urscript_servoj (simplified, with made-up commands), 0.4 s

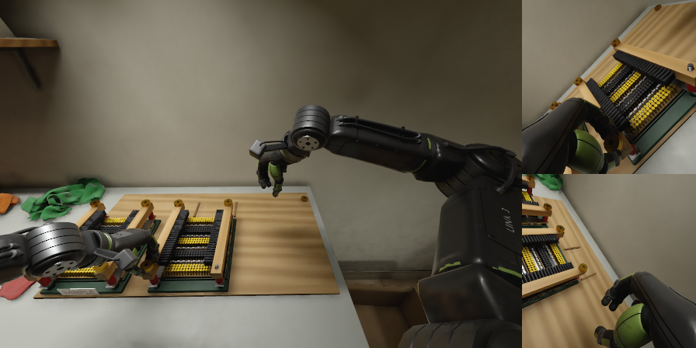R joints 110 69 -92 119 76 -77 51, 468 -285 262, -1 0 -100, 100 0 -1, 30, tips 15 24 124, 24 69 125, 6 69 125, -10 40 66, -21 39 59. L joints 112 31 -125 105 75 -32 45, 506 55 123, 0 0 -100, -76 65 0, 21, tips 15 -28 124, 24 -64 125, 5 -64 125, -10 -43 56, -22 -42 51. Torso joints 446. Base. Camera 102 -45 586, 73 -42 -54, -50 -87 0
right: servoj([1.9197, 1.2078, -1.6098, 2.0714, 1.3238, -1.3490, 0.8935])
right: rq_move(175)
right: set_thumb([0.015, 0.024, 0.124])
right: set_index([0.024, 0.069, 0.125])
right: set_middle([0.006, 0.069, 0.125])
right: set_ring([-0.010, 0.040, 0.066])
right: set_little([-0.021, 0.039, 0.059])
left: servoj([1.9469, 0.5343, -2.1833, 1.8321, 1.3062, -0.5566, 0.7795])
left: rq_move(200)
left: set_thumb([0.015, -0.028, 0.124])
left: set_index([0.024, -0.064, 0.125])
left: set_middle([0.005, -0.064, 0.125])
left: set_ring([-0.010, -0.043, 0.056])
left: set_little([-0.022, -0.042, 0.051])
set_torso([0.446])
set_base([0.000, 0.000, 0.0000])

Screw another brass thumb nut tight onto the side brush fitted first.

right: servoj([1.9199, 1.2093, -1.6096, 2.0716, 1.3246, -1.3492, 0.8924])
right: set_thumb([0.015, 0.025, 0.124])
left: servoj([1.8648, 0.5810, -2.0899, 1.7382, 1.6954, -0.5376, 0.1038])
left: rq_move(240)
left: set_thumb([0.015, -0.048, 0.118])
left: set_index([0.022, -0.052, 0.121])
left: set_middle([0.005, -0.054, 0.121])
left: set_ring([-0.010, -0.044, 0.056])
left: set_little([-0.021, -0.041, 0.051])
set_base([0.000, 0.000, -0.0003])
